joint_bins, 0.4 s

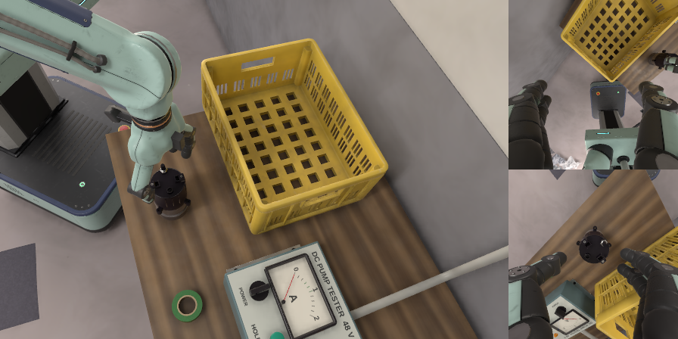R joints 3 39 12 92 -51 67 -82, 633 -209 185, 0 0 -100, 0 100 0, 92, tips 0 -58 177, 15 56 178, -15 56 178. L joints -18 32 -3 68 -50 104 74, 635 171 424, 0 0 -100, 0 -100 0, 152, tips 0 92 177, 15 -91 178, -15 -91 178. Torso joints 473. Camera 871 -477 847, -11 46 -88, 91 41 10

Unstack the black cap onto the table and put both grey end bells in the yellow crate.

129 133 127 130 128 121 132 155 128 128 128 128 128 128 128 128 128 128 128 128 127 128 128 128 255 128 128 128 128 128 128 128 128 128 128
